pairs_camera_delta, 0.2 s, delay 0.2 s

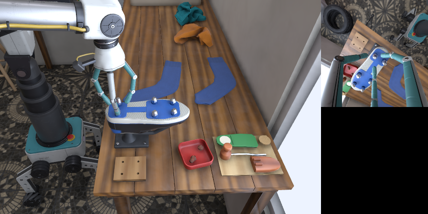R -128 -8 747, 1 73 69, -11 -68 72, 47, tips 0 -31 200, 26 15 200, -26 15 200. Base. Camera 710, 1 -72 -70

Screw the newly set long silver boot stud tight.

position x=+37 y=-34 z=-34 rotation rx=-13.8 ry=-10.7 rz=-30.7 grip=+52 thumb thumb_x=+0 thumb_y=-28 thumb_z=+0 index index_x=+25 index_y=+15 index_z=+0 middle middle_x=-24 middle_y=+14 middle_z=+0 | base forward=+0 left=+0 turn_left=+0.0
